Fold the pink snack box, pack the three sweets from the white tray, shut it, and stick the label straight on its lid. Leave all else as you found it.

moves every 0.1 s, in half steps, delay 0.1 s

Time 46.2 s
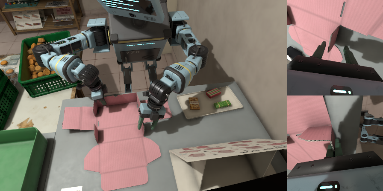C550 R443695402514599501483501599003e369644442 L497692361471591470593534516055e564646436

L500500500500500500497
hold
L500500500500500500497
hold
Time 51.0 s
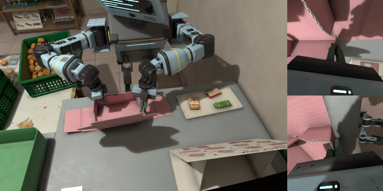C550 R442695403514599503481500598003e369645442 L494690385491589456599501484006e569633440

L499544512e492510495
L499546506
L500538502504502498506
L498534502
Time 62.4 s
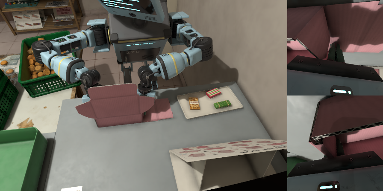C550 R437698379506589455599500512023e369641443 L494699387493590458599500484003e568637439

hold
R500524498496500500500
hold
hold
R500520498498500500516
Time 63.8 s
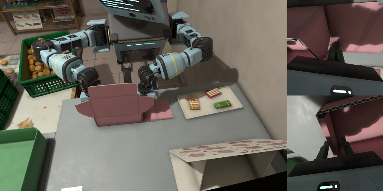C550 R437693382504596473599499513041e372638441 L494699387493590458599500483003e569637439

R500500498500500500460
R500502498500500500468
hold
hold
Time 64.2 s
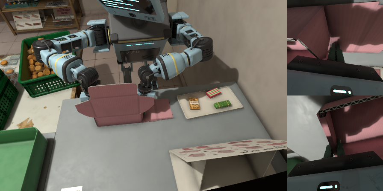C550 R436693382503596473599500512009e372638441 L494699387493590458599500483002e569637439

hold
L498514500500502500516
hold
hold
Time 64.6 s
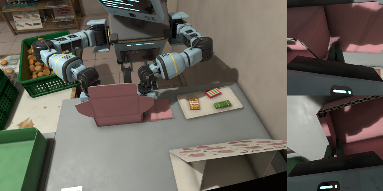C550 R437693382504596473599500513009e372638441 L494699387492590458598500482016e569637438

hold
L500508500500498498500
L498488500510490497500
L496468500520482498500
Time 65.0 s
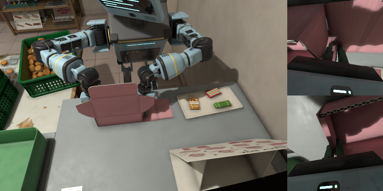C550 R437693382504596473599500513009e372638441 L494699387494591459599500484018e567637438

L490464499518474500500
L488474499512468499500e458482498
L486482497508464499500
L486486497506462501500
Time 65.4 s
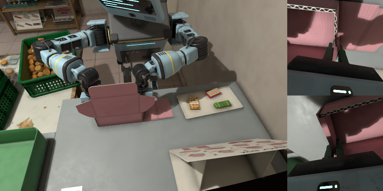C550 R437693382504596473599499513009e372638441 L492693387501595470600500505018e558634438

L486486497504464500500
L488478497502468500500
L492456499500482500500
L501434506498498500500e499462512
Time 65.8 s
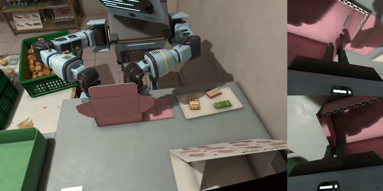C550 R437693382504596473599499513009e372638441 L489688386508596474595500530018e552631438

R498498496 L518432526492510501500
R497498490500498500500 L532444545488518503482
R498498484500496500500 L540462558483520504500
R498500480500496500500e506494497 L544476567481518506500
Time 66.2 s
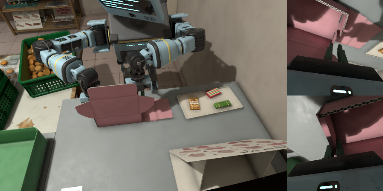C550 R436693381504596473599500514009e372638441 L494675393504594467598503522001e565623443

R498500482 L547492575481510508500
R497500488500498500500 L547504573481502510500e583486536
R497500492 L530506547
L508504517498500502500
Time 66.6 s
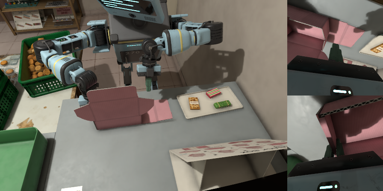C550 R436693377504596473599500516009e373637440 L504674408496588453598512514000e582620449

hold
R500500500
hold
hold
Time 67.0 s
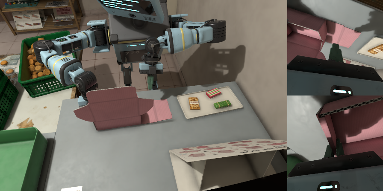C550 R436693377504596473599500516009e373637440 L504674409496588453598512514000e582620449

hold
R502498502
hold
hold
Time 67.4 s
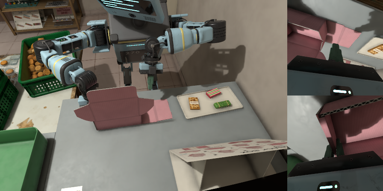C550 R436693377504596473599500516009e373637440 L504674409496588453598512515000e582620449

hold
L515518528492498503500
R500496500 L531536555485496505500
R502474502 L535544556485496505500
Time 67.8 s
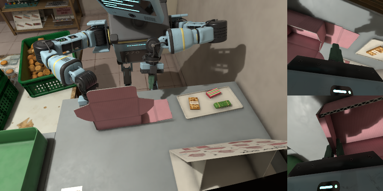C550 R436693377504596473599500516009e373637440 L507678414495585448598515515000e586620451

R500452500 L526548541488496503500
R498442500 L514556521492498501500e509522493
R500442500 L506562505494500501500e499528486
R502440500 L502564496496500500500e492532481
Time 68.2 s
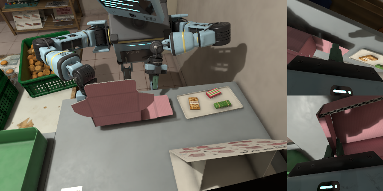C550 R436679378504596473599500516009e374633441 L511691419494581441597518515000e589625450

R500446500 L503560490498498500500
R498466500 L505536474498498500500
L508510457
L509500449
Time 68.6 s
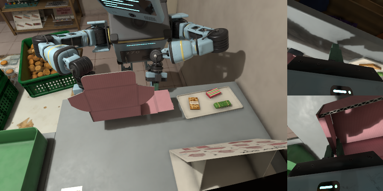C550 R436673378504596473599500516009e375630441 L512698414495580440597518516000e588631447

R500504500500500498500 L509498453e504502502
R500524500 L505494470e504492504
R500548500 L501488490e500492504
R500558500 L498488500
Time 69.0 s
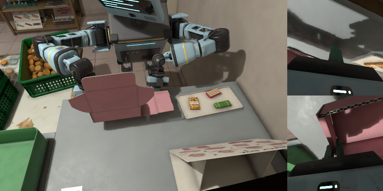C550 R436679377505596474599499516009e374633441 L513696407495580440597518516000e589631448

R502556500 L498486500
R500560500e498516496 L498486500
R500556500 L498482498
R498534502 L492464497502500502500
